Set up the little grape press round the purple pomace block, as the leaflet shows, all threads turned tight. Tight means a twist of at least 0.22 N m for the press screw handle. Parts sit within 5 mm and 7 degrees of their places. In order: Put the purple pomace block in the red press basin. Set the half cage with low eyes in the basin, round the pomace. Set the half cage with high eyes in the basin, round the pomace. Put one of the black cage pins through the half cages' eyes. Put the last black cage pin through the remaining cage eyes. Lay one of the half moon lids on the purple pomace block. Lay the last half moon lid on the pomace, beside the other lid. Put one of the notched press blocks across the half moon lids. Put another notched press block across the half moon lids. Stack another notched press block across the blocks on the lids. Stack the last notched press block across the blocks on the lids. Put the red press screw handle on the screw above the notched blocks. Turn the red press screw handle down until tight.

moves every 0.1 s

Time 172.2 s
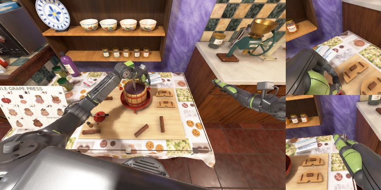C552 R582598324436574521531500595028t555604574i526641600m505654602r482645597l460623585e634556219 L510618369548587488469503405003t515466624i516440625m507455563r490457556l478459551e425603304

L499505499
L498505499
L498505499
L498504499
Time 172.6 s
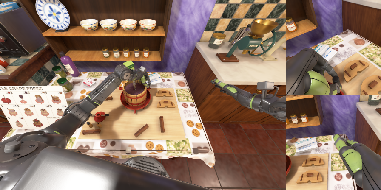C552 R582598324436574521531500595028t555604574i526641600m505654602r482645597l460623585e634556219 L510621369548587488469503405003t515466624i516440625m507455563r490457556l478459551e425604303

L499504499
L499505500
L499505500
L499504499
